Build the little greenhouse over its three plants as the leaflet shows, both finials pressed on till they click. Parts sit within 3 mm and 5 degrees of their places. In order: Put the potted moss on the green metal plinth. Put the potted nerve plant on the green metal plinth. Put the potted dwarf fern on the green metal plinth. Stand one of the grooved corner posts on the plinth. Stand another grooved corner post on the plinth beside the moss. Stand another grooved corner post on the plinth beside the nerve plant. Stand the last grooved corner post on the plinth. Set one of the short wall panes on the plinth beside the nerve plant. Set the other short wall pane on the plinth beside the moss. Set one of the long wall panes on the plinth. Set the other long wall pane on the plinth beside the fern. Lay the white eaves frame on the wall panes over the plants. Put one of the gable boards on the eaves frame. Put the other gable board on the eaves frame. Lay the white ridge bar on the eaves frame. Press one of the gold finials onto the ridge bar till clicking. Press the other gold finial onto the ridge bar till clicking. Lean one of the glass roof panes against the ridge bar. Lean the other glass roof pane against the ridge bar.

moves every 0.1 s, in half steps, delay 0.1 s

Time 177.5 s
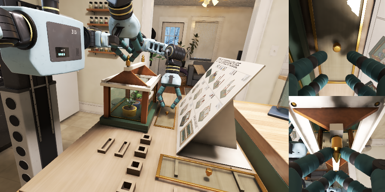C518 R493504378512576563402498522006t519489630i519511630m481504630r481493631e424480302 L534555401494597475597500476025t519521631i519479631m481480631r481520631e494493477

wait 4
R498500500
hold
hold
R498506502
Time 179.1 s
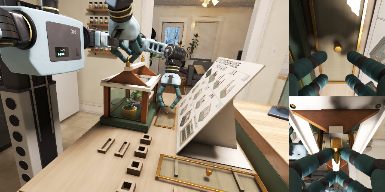C518 R493506379513577563402498522004t518490629i519511630m481503630r481494630e424481302 L534555401494597475597500476025t519521631i519479631m481480631r481520631e494493477

R500504500
R500498498
R498494498
R498494500
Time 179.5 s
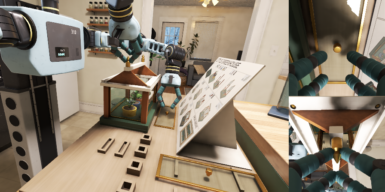C518 R493505378512577563402498522004t519490629i519511630m481503630r481494630e424481302 L534555401494597475597500476025t519521631i519479631m481480631r481520631e494493477

hold
Rt500517491i500472483m500473481r500527482
Rt500511495i500480490m500481489r500519489
Rt500509496i500484492m500484491r500516491
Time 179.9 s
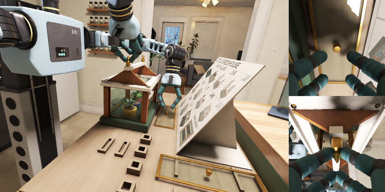C518 R493505378512576563402498522005t519490630i519511630m481504630r481493630e424481302 L534555401494597475597500477025t519521631i519479631m481480631r481520631e494493478

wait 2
R498502502 L497518496
R498506502t500508497i500487495m500488494r500513494 L497534495498502500500
Rt500503499i500496498m500496498r500504498 L494546491
Rt500499500i500501500m500501500r500499500 L496542491t500494500i500506500m500505500r500495500
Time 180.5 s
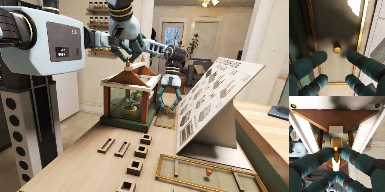C518 R493505378512576563402498522006t519489630i519511630m481504630r481493630e424481302 L534558401494597475597500476025t519521631i519479631m481480631r481520631e494495476

Rt500497500i500503500m500503500r500497500 L494530493500500500500
Rt500495500i500505500m500505500r500495500 Lt500494500i500506500m500505500r500495500
Rt500491501i500508500m500513500r500490500 Lt500494500i500506500m500505500r500495500
Rt500491501i500508500 L498502502t500494500i500506500m500505500r500495500
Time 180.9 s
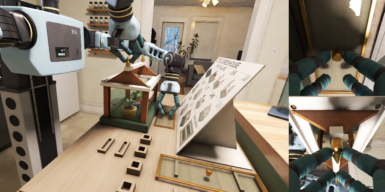C518 R493506378512576563402498522012t519486630i519515631m481507631r481490631e424481302 L534563399493596475597500476014t519515631i519485631m481484631r481516631e493497475

Rt500497501i500503500m500509500 Lt500499500i500503500m500505500r500495500
Rr500497500 Li500501499m500505500r500495500
Rm500502500 Lm500505500r500495500
Lm500505500r500495500
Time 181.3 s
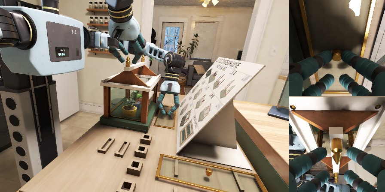C518 R493506378512576563402498522024t519480631i519520631m481518631r481481631e424481302 L534563399494597475597500476010t519513632i519487632m481490631r481510631e493497475

Lt500498500
Lt500489495i500516493m500513493r500487493
Lt500480490i500530484m500526483r500474483
R498496498 Lt500474485i500538475m500533474r500466474
R495480487 Lt500476486r500468475
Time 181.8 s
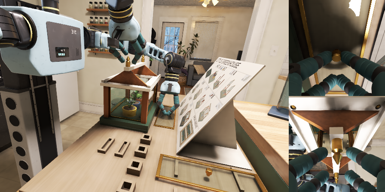C518 R493506378512576563402498522023t519481631i519520631m481519631r481481631e424481302 L534563399494597475597500476007t519511631i519488631m481495630r481505630e493497475

R496464470498502500500t500499500m500502500r500498500 Lt500476486
R510472449496514501500
R528492431494530501500i500501500m500501500r500499500
R553522409492552502500
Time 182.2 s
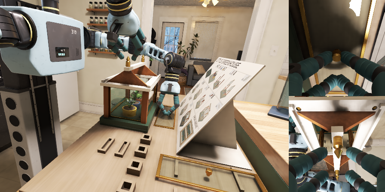C518 R494502372514577562403498525024t519480631i519520631m481520631r481480631e421480301 L534563399493597475597500476006t519511630i519488631m481495630r481505630e493497475

R572542393491566504500
R584556382489576504500e482504493
R589564379487580507500
R591570379487582507500
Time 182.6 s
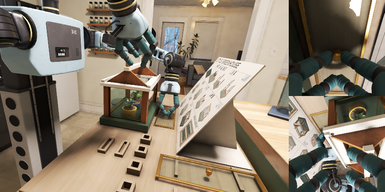C518 R505508355532580550418497557025t519480631i519521631m481521631r481479631e418481300 L534563399493597475597500476006t519511630i519488631m481495630r481505630e493497475

R592576381488584509500
R590582383488584509500
R589590389490584510500
R589598398490584510500
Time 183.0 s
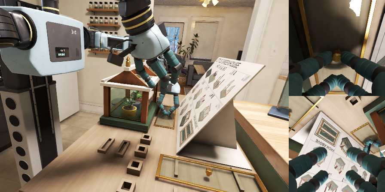C518 R519519337544584531446497584025t519480631i519521631m481521631r481479631e421482301 L534563399493597475597500476006t519511630i519488631m481495630r481505630e493497475

R587608408492584512500 L499496504
R587618429492584512500e592516550 L503474505
R584620450494580511500e599522563 L510444508500502500500
R573604477495568507500e596524568 L526404515500504500500
